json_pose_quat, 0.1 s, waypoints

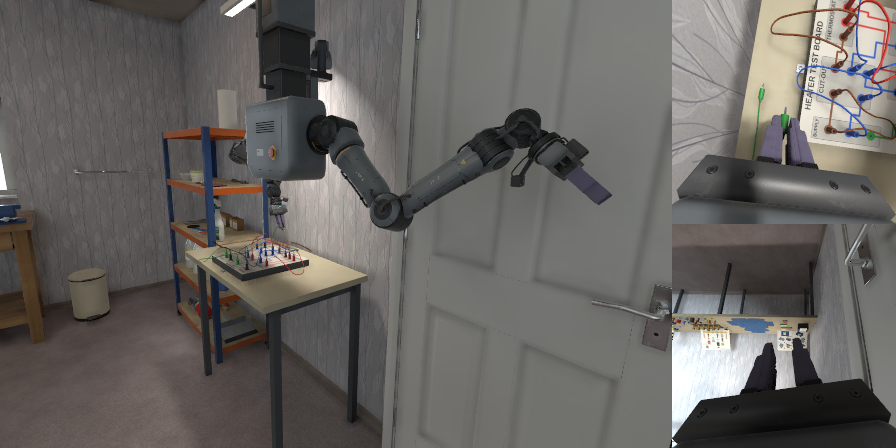R 123 -933 1287, -6 -77 -63, 98 7 -18, 25. L 306 558 945, 0 -43 -90, -100 1 0, 11. Base. Camera -686 -1102 1355, 63 75 -20, 77 -64 2
{"right": {"position": [0.123, -0.933, 1.287], "rotation": [0.254, 0.586, 0.687, -0.346], "gripper": 0.025}, "left": {"position": [0.306, 0.558, 0.945], "rotation": [0.157, 0.686, -0.692, 0.158], "gripper": 0.011}, "base": [0.000, 0.000, 0.000]}

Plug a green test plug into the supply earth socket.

{"left": {"position": [0.289, 0.603, 0.965], "rotation": [0.049, 0.532, -0.845, 0.031], "gripper": 0.000}}
